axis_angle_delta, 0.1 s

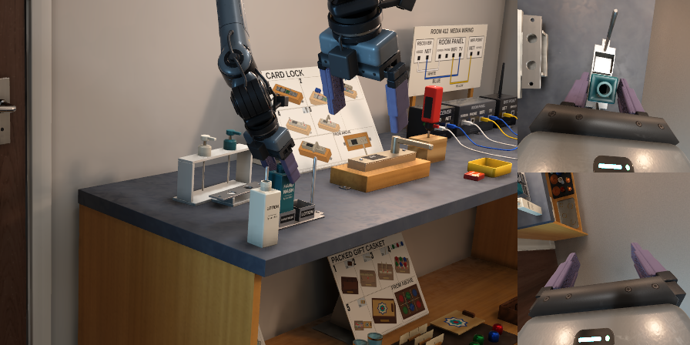R 477 -202 378, 14 41 -90, 88 -47 -8, 94. L 251 423 118, 28 48 -83, 86 -51 0, 52. Camera 582 -1376 580, -20 95 -25, 97 22 6

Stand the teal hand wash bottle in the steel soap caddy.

right position: 0.0 0.0 0.0; rotation: -0.01 0.00 1.00 0.1
left position: 0.0 0.0 0.0; gripper: 6.4
